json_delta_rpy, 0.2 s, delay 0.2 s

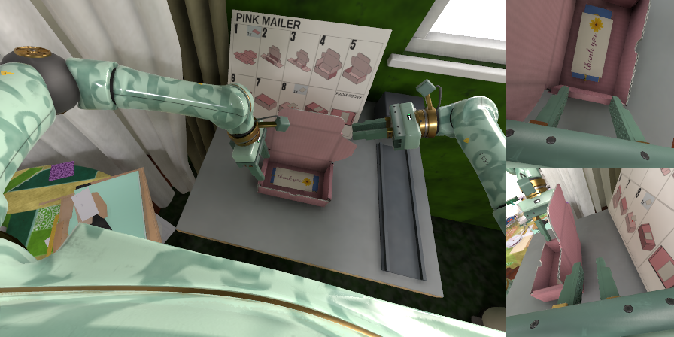R 525 -160 936, -4 91 -42, 100 -1 -10, 20. L 412 58 868, 0 -34 -94, -100 0 0, 60. Base. Camera 113 15 1376, 48 11 -87, 23 -97 0

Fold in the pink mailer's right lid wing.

{"right": {"position": {"x": -11.8, "y": 5.5, "z": 1.4}, "rotation": {"roll": -0.2, "pitch": -2.0, "yaw": 0.4}, "grip": 0.26}}
